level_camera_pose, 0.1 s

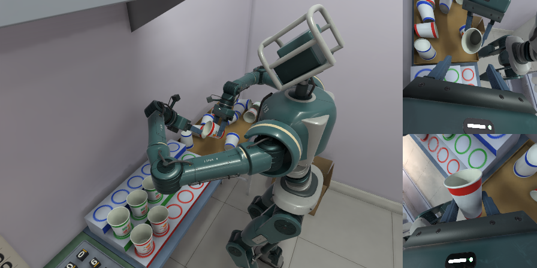R 64 679 918, -33 85 -42, -47 24 85, 51. L -44 609 850, 62 67 40, 65 -16 -74, 82. Base. Camera 1703, 0 60 80, 100 1 0
R516670479467585458453524585051 L489652463562567540565484426082 B500500500

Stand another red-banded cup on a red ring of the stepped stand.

R512663481462577450439519577050 L495649471571554546562486422082
